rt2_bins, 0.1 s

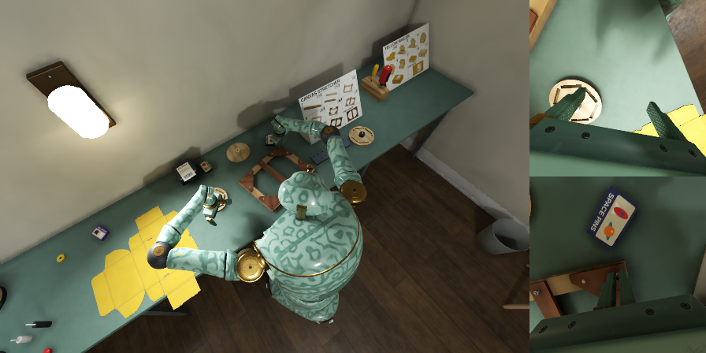R 671 -265 834, 12 -2 -99, 23 -97 4, 8. L 450 253 898, -1 -1 -100, -68 73 0, 108. Base. Camera -109 214 1999, 47 -21 -86, -54 -84 -9

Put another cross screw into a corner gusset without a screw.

0 128 128 126 128 128 128 255 128 128 128 128 128 128 5 128 128 128
